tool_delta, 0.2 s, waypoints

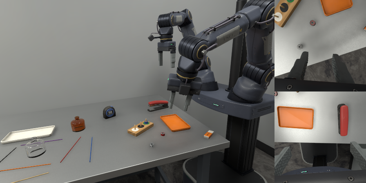R 155 110 916, 0 100 0, -38 0 92, 110. L 144 231 591, -13 95 27, 97 18 -16, 44. Camera 410, -2 27 96, 100 6 0

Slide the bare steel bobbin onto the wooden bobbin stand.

R500500500 L482464540506507472500
